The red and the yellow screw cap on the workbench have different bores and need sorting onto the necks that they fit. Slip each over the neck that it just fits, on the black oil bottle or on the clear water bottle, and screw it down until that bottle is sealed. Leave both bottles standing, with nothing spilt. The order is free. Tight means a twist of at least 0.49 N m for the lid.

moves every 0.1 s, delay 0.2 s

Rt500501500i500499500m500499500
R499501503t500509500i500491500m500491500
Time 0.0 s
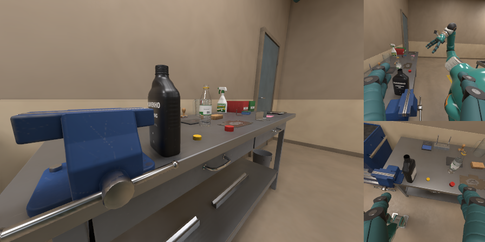C509 R547445306451574547562491578126t500425646i512574647m488574647e625458284 L451436252580506559559501419126t500575645i512426647m488426647e393506213

R496504508500501501500t500512500i500488500m500488500
R495509518501502502500i500492500m500492500
R495515530502503502500t500505501i500497501m500497501
R496521539502503503500t500498500i500498500m500498500
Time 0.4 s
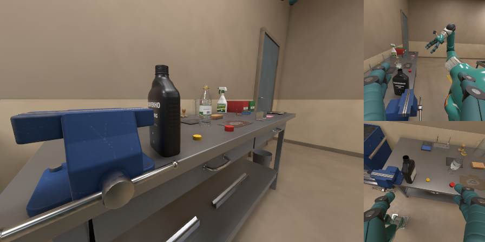C509 R546447310451573548563492577110t500436646i512563647m488563647e625459283 L451436252580506559559501419126t500575645i512426647m488426647e393506213

R498524545502504504500t500500499
R500526547503504504500t500501499i500498499m500498499
R501527547503504504500t500508501i500496501m500496501e504512490
R502527547503505505500t500517502i500488501m500488501e502510494
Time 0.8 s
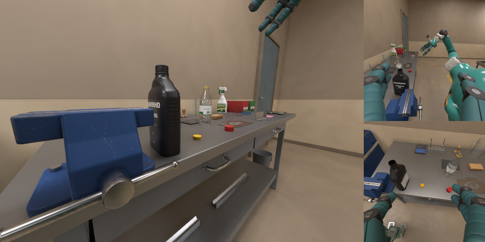C509 R545456329450569552567493574107t500436646i512561647m488561647e628464277 L451436252580506559559501419126t500575645i512426647m488426647e393506213

R503527548503505505500t500503501i500498500m500498500e501508497
R503527548503505504500t500505500i500495500m500495500e500505501
R503527547503504504500t500491498i500507498m500507498e498502505
R503527547503504504500i500506499m500506499e498499507
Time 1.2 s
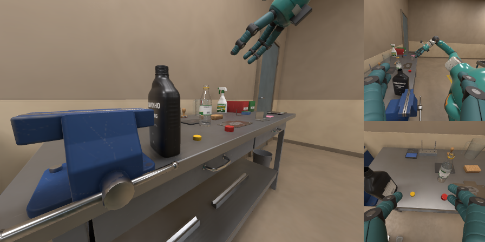C509 R545468349449564558572495569093t500445647i512555648m488555648e628467276 L451437252580506559559501419126t500575645i512426647m488426647e393507213

R503527547503505504500t500493499e497496510
R502527547503505504500e496495513
R502527547503504504500e494495517
R502525545503504504500e492495520
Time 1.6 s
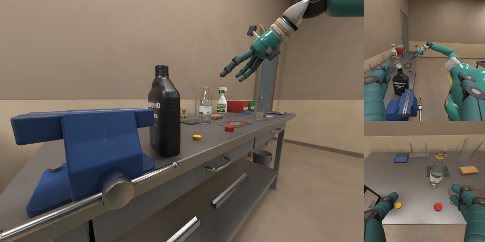C509 R546479369449558563576498565105t500438646i512560647m488560647e626466280 L451437252580506559559501419126t500575645i512426647m488426647e393507213

R502522542503504503500e493494518
R502518533502503503500
R502512521501502502500
R501505511501502501500
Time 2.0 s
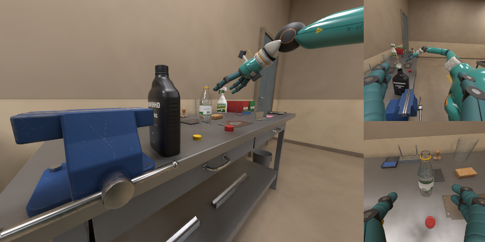C509 R547489386449554567579500561106t500438646i512561647m488561647e623463288 L451436252580506559559500419126t500575645i512426647m488426647e393506213

hold
R500500501
hold
Rt500502500i500499500m500499500
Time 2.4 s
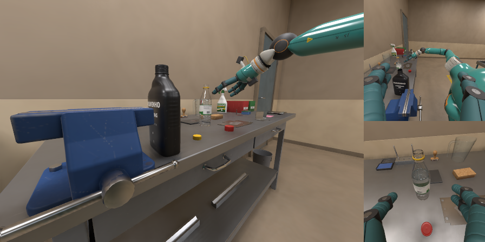C509 R547490389449553568580500560106t500438646i512561647m488561647e623462290 L451436252580506559559501419126t500575645i512426647m488426647e393506213

R497502502t500506500i500495500m500495500
R493506503
R488512509i500495500m500495500
R482519517i500495500m500495500
R477524524t500501500i500495500m500495500
R475525528t500502500i500495500m500495500
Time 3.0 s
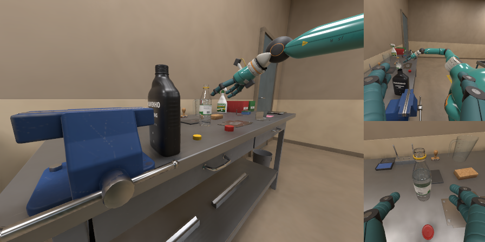C509 R544493392449553568580500560095t500443646i512556647m488556647e619459295 L451436252580506559559501419126t500575645i512426647m488426647e393506213

R477521527t500503500i500495500m500495500e471478533
R482516521t500504500i500495500m500495500
R489511514t500504500i500495500m500495500
R494507509t500504500i500495500m500495500
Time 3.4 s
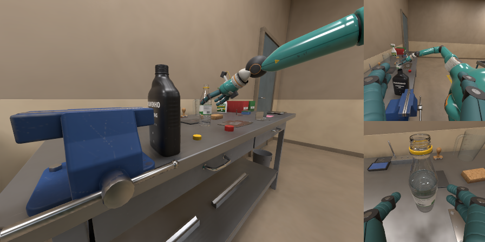C509 R534503403449553568580500560087t500445646i512550647m488550647e608450309 L451436252580506559559501419126t500575645i512426647m488426647e393506213

R497504505t500504500i500495500m500495500
R498501502t500504500i500495500m500495500
Rt500504500i500495500m500495500
Rt500504500i500495500m500495500
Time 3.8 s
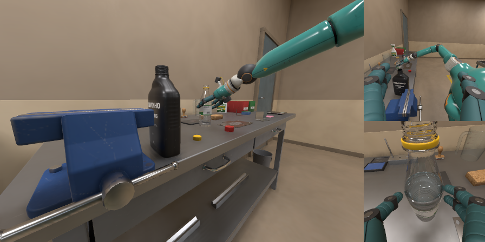C509 R531507406449553568580500560077t500450646i512544647m488544647e605450312 L451437252580506559559501419126t500575645i512426647m488426647e393507213

Rt500504500i500495500m500495500
Rt500504500i500495500m500495500
Rt500504500i500495500m500495500
Rt500505500i500495500m500495500
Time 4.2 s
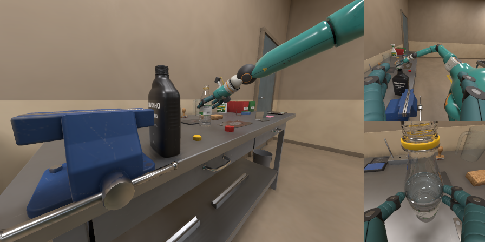C509 R531506406450553568580500559068t500454646i512539647m488539647e605450312 L451437252580506559559501419126t500575645i512426647m488426647e393507213

Rt500505500i500501500m500501500
R500500500t500505500m500501500
Rt500505500i500502500
Rt500505500
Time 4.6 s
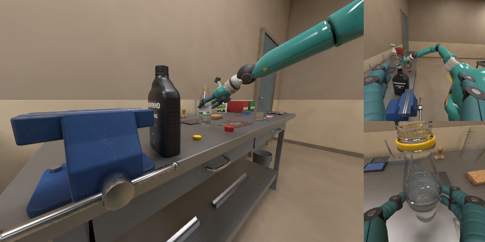C509 R531506406450553568580500559060t500460646i512537647m488537647e605450312 L451437252580506559559501419126t500575645i512426647m488426647e393507213

Rt500505499i500496499m500496499
Rt500514497i500488498m500488498
Rt500522494i500481496m500481496
Rt500524494i500481497m500480497
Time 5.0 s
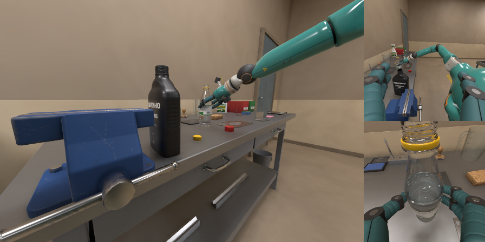C509 R531506406449553568580500559058t500462646i512538646m488538647e605450312 L451437252580506559559501419126t500575645i512426647m488426647e393507213

Rt500525493i500480496m500479496
R500498500
R501496501
R500491498501499500500
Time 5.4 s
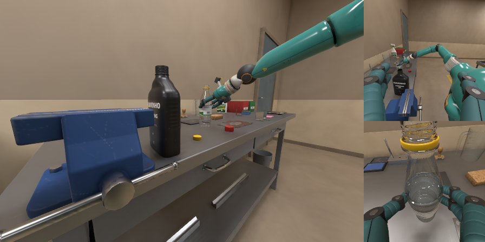C509 R531506406450553568580500559054t500464645i512535646m488535646e605450312 L451437252580506559559501419126t500575645i512426647m488426647e393507213

R499486494501498500500
R499488483500496500500
R498493470500494500500
R497497463500493500500
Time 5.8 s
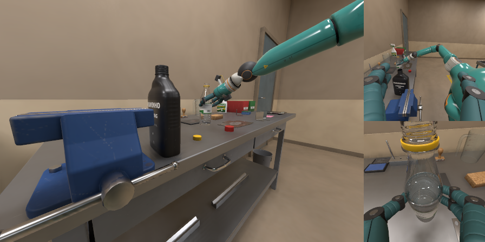C510 R531503405448553567579500561054t500464645i512535646m488535646e608451309 L451437252580506559559501419126t500575645i512426647m488426647e393507213

R496498461500492501500e517504479
R496500461500491500500e516503479
R496500461500491500500e515505479
R495498462500492501500e514506480
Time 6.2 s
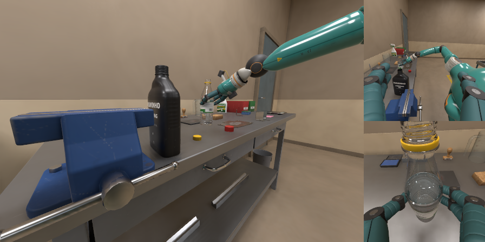C509 R530502389441553561572500569054t500464645i512535646m488535646e615453300 L451437252580506559559500419126t500575645i512426647m488426647e393507213

R496502463499492500500e512506481
R496503472500494500500e508504486
R499507485500497500500e504503493
R500507495500498500500
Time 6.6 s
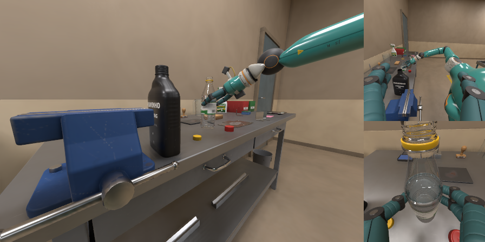C509 R528502373435553554564500577054t500464645i512535646m488535646e621455292 L451437252580506559559501419126t500575645i512426647m488426647e393507213

R500509499
R500508500
R500504501
R501502500
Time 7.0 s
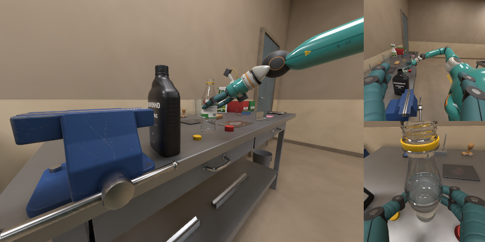C509 R528506371434553553562500579054t500464645i512535646m488535646e621455292 L451437252580506559559501419126t500575645i512426647m488426647e393507213

hold
hold
Rt500523494i500482497m500481496
R501502500t500511498i500491499m500491499
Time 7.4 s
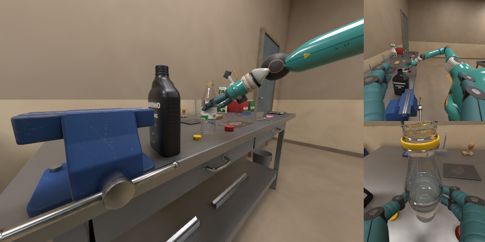C509 R528506371433553553562500579054t500464645i512535646m488535646e621455292 L451436252580506559559501419126t500575645i512426647m488426647e393507213

Rt500499500i500501500m500500501
Rt500498500i500502500m500502500
Rt500498500i500503500m500503500
Rt500497500i500503500m500503500
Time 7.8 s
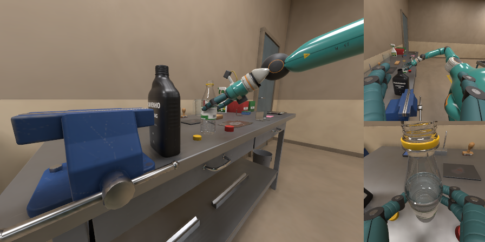C509 R528506371433553553562500579057t500462645i512537646m488536647e621455292 L451437252580506559559501419126t500575645i512426647m488426647e393507213

R500501500t500492500i500509500m500508500
Rt500482500i500516500m500516500
Ri500515500m500516500
Rt500489500
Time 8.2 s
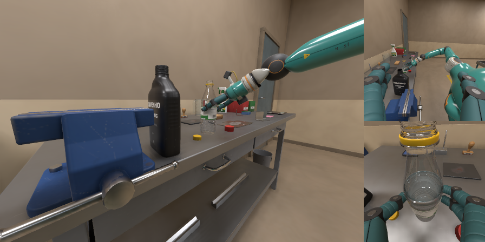C509 R528507371434553553562500579068t500457645i512542646m488541647e620455293 L451436252580506559559501419126t500575645i512426647m488426647e393506213

Ri500505500
hold
hold
hold
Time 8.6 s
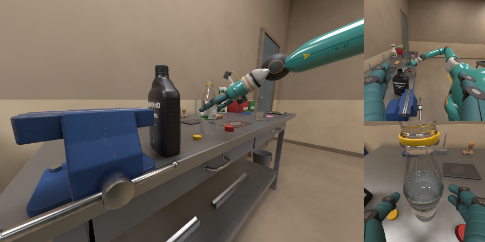C509 R528507371433553553562500579095t500443645i512555647m488555647e620455293 L451436252580506559559501419126t500575645i512426647m488426647e393506213

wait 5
R501500499
R503499498499500499500
R507497495498500498500
R511495491497500497500
R515493488496500495500
R519492486496500494500e509506481
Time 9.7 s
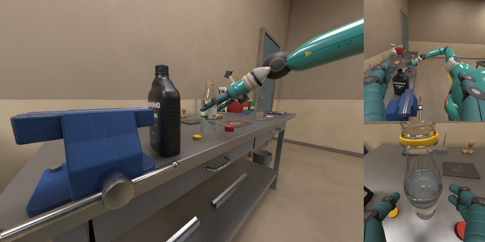C509 R530506370435555551562500578095t500443645i512555647m488555647e622455289 L451436252580506559559501419126t500575645i512426647m488426647e393506213

R519492485496500494500e509505480
R516492487496500495500e506504485
R512495491496500496500
R507497494
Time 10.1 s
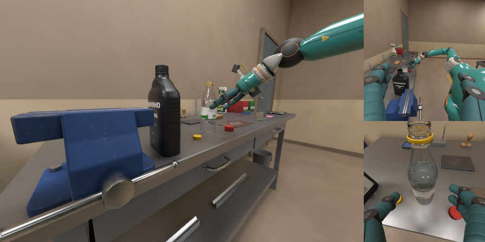C509 R538503364440563548562499578095t500443645i512555647m488555647e625457282 L452436252580506559559501419126t500575645i512426647m488426647e393506213

R504499497499500499500
hold
hold
R500500499499499499500t500502500i500499500
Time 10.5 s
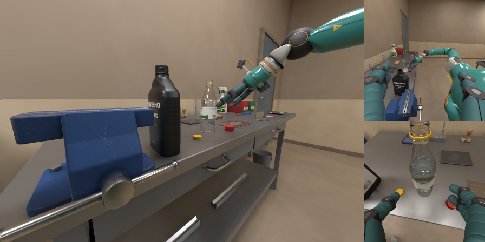C509 R541502361441566546562500578095t500443645i512555647m488555647e626457280 L451436252580506559559501419126t500575645i512426647m488426647e393506213

R499500495498494498500t500513500i500491500m500492500
R498500488497488496500t500515500i500488500m500489500
R495500476496481492500t500511500i500488500m500489500
R492500465494475487500i500489500m500489500e496500511
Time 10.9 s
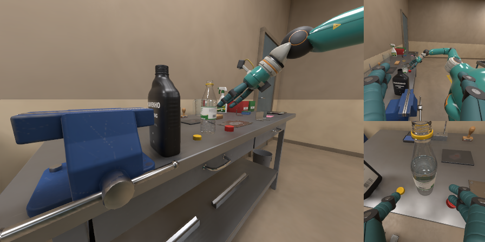C509 R540502360440569541557500582085t500449645i512552647m488552647e626458280 L451436252580506559559501419126t500575645i512426647m488426647e393506213

R487501457493472482500t500502500i500495500m500495500e492494519
R484502455493472478500t500503500i500495500m500495500e487487527
R481504461495472475500t500495500i500498500m500498500e478483539
R477506473498472474500t500506500i500490499m500490499
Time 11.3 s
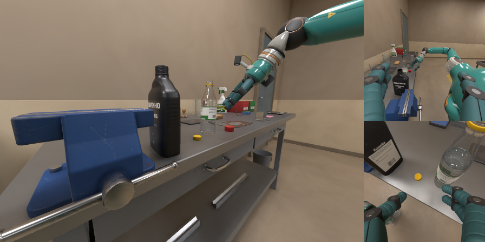C509 R537503344446583514524499597067t500457645i512540647m488541647e623456287 L452437252580506559559501419126t500575645i512426647m488426647e393507213

R473509496501472475500t500503500i500498500m500498500
R470512517503472476500t500512499i500494499m500494499
R469514531504472480500t500501500i500503500m500502500
R471516536505472485500i500503500m500502500
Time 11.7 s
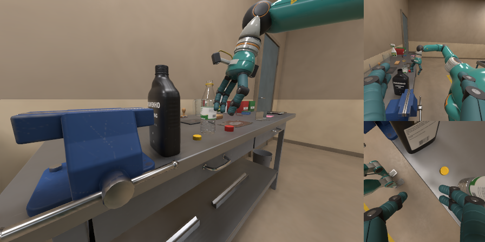C509 R528506336479598497482499598058t500460646i512535646m488536647e605447311 L451436252580506559559501419126t500575645i512426647m488426647e393506213

R476517533505472491500
R481517526503473496500
R487513517502478499500e480499510
R492508510502484500500
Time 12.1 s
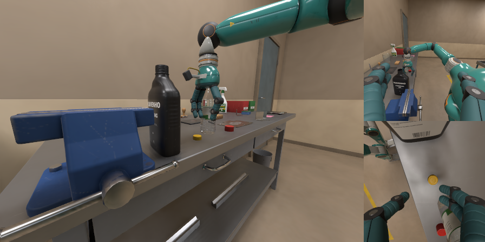C509 R517513350499600499444501583059t500461646i512537646m488537646e585445325 L451436252580506559559501419126t500575645i512426647m488426647e393506213

R496503505501491500500
hold
hold
hold
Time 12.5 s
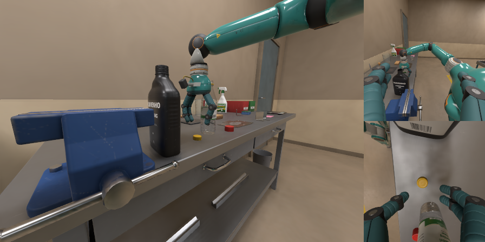C509 R514516354500600500428500570059t500461646i512537646m488537646e582445326 L451436252580506559559501419126t500575645i512426647m488426647e393506213

R500505498t500505500i500495500m500495500
R501511497
R501519496t500505500m500495500
R501524496t500505500i500495500m500495500
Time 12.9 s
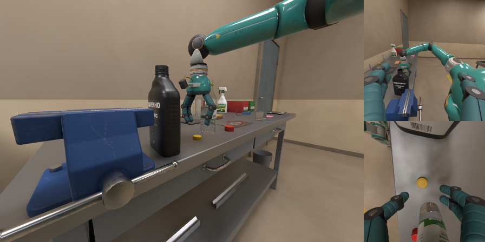C509 R514517353500600500428500570056t500463646i512536646m488536647e582446326 L451436252580506559559501419126t500575645i512426647m488426647e393506213

R501524497t500505500i500495500m500495500
R501519499t500505500m500495500
R500512500t500505500i500495500m500495500
R500507500t500505500i500495500m500495500
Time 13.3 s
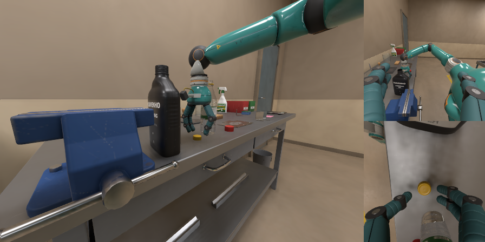C509 R514526352500600500428500570044t500469646i512530646m488530647e582448327 L451436252580506559559501419126t500575645i512426647m488426647e393506213

R500503500t500505500m500495500
Rt500505500i500496500m500495500
Rt500505500i500496500m500495500
Rt500505500i500496500m500495500
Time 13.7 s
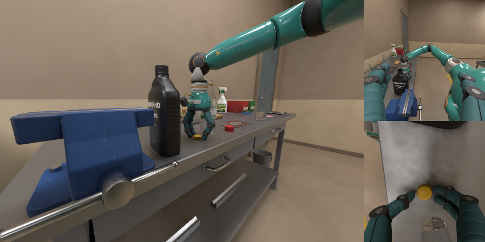C509 R514529352500600500428500570034t500474646i512525646m488525647e581449328 L451436252580506559559501419126t500575645i512426647m488426647e393506213

Rt500505500i500496500m500495500
Rt500501500i500501500m500495500
Rm500495500
Rt500505498i500496499m500497499
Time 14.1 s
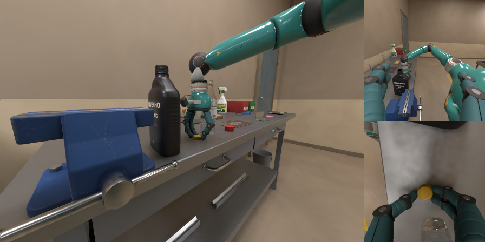C509 R514529352500600500428500570025t500479646i512523647m488519647e581449328 L451436252580506559559501419126t500575645i512426647m488426647e393506213

Rt500515495i500489497m500492497
Rt500516494i500488497m500491496
Rt500516494i500488497m500489496
Rt500516494i500486496m500489496
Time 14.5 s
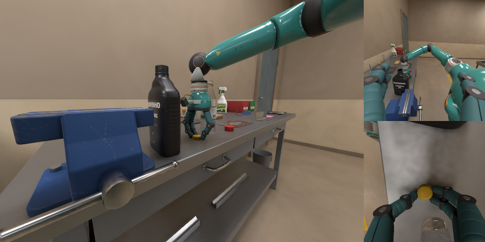C509 R514529352500600500428500570023t500480645i512522646m488517646e581449328 L451436252580506559559501419126t500575645i512426647m488426647e393506213

Rt500516494 L501500501t500496500i500504500m500504500
R500498500 L503502504500499500500t500488500i500512500m500512500
R500494500 L508504509500498500500t500488500i500512500m500512500
R500488500500501500500 L515507519499495501500t500497501i500501501m500501501
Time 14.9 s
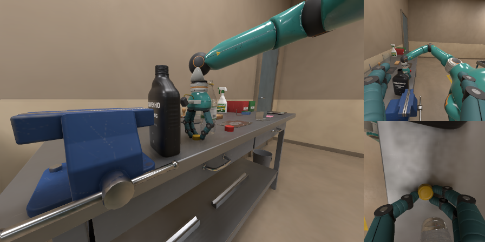C509 R514529352500600500428500570021t500481645i512523647m488517646e581449328 L452436253580506559559501420126t500573646i512428647m488428647e393507213

R500483500500503500500 L521509528498493501500t500491502i500506502m500506502
R500477500500504500500 L527512534498492501500t500500499i500502500m500502500
R501472501500505500500 L529514538498491501500t500499499i500502499m500502499
R501467502500506500500 L531514540498490501500t500501498i500500498m500500498e511496522
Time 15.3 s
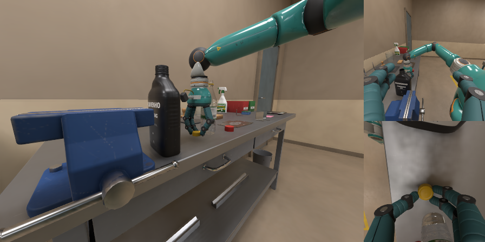C509 R514523352500600500430500572021t500482645i512523647m488517646e583447327 L459440262576508565565500424109t500563647i512436648m488436648e395506217

R502464502500506500500 L531514540498489502500t500496501i500502500m500502500e514495526
R502462502500505500500 L531514540498490502500t500485502i500510502m500510502
R502461503500505500500 L531514540498490501500t500497500i500502500m500502500
R502462503499506500500 L531515540498489501500t500504499i500498499m500498499
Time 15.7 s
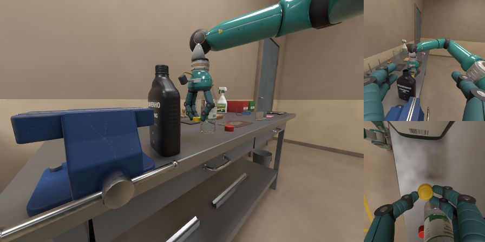C509 R515509353500600500436500577021t500482645i512523647m488517646e584444325 L472446279565512575575499434104t500561646i512439647m488439647e401504227

R502461503500506500500e498490497 L531514540498489501500
R502461503500506500500e496488497 L531514540498490501500
R503462503500505499500 L531514540497490501500
R503462504500505499500 L530514541497490502500
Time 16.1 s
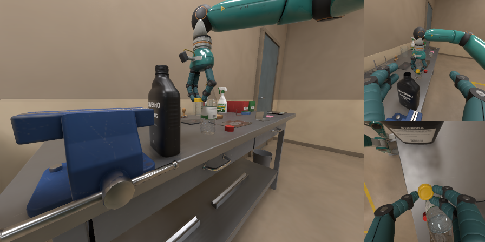C509 R516492354499600500443499582021t500482645i512523647m488517646e584440323 L485452297554516583584498446104t500561646i512440647m488440647e411502239

R504462506500506500500 L531514541498490502500e535495524
R507466510500506500500 L531514541498489501500e538496522
R511471515500506500500 L531514541498489501500e538494520
R516481521500505500500t500515494i500485495 L531515541498490502500e538491519
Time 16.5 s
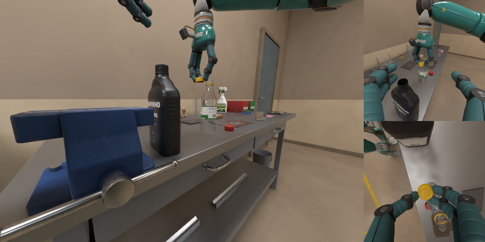C509 R517475356500600500450500587021t500482645i512523647m488517646e582436323 L498458314541520589591498458106t500562646i512439647m488439647e426499249

R520491525500505500500 L531515541498490502500e536487518
R519497524500506499500 L531515541497490501500e526468518
R516499520500506499500 L531514541498490501500e519452517
R510500514500504500500 L526512538498490501500e521453514
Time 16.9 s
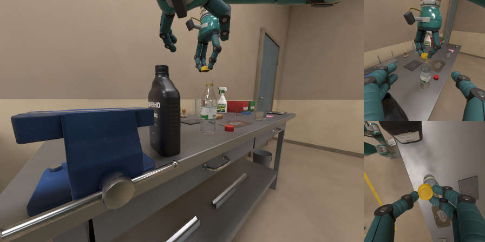C509 R524469366499600500457500590021t500482645i512523647m488517646e581436323 L511464332527524593596499472106t500562646i512439647m488439647e440492257

R506501508501503500500 L522511533498492501500e528465511
R503500504 L517508524499494500500e524478507
L510505515499496500500e517488503
L504502507e509495501
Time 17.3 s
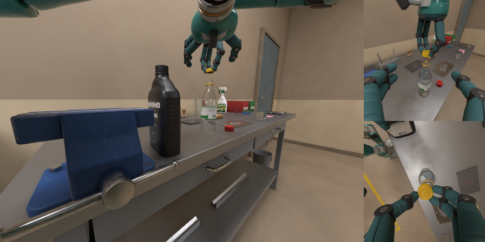C509 R528469371500600500463500593021t500482645i512523647m488517646e580436323 L522469346515527595599500484106t500562646i512439647m488439647e450476262

hold
L500501500500500500500
hold
R500500500 L500501501t500494500i500504500m500504500
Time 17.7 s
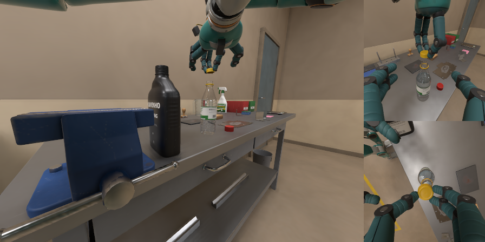C509 R529469371500600500463500593021t500482645i512523647m488517646e580436323 L524470349513528595599500487106t500562646i512439647m488439647e452475262

R500503500 L500504504t500487500i500512500m500512500
R500506501 L501510508i500512500m500512500e502499500
R500510503 L503521515t500498500i500502500m500502500e503497501
R500514504 L503531520t500492500i500506501m500506501e506496501
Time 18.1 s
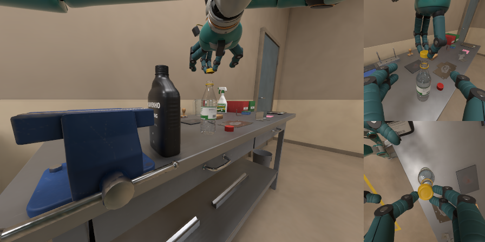C509 R528469371500600500463500593021t500482645i512523647m488517646e581436323 L524471350513528595599500487092t500554646i512445647m488445647e453475262

R501514504 L503539524t500501500i500503500m500503500e510497501
R500509502 L504541526e516495501
R500509500 L503544526t500500499e520499501
R500507499 L503541524t500493500i500506500m500506500e524502500
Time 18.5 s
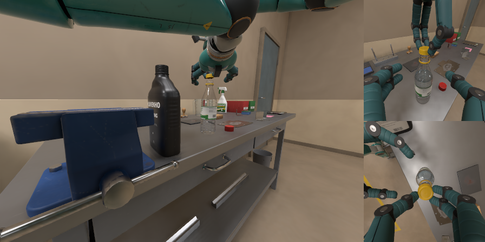C509 R529474372500600500463500593021t500482645i512523647m488517646e581438324 L526485359513527595599500487081t500550646i512451647m488451647e457473262

R500505500 L502534520t500498500i500499500m500499500e523504499
R500503500 L502525514i500499500m500499500e520505498
Rt500514494i500484494 L501517509e514505498
L501510505e509503499
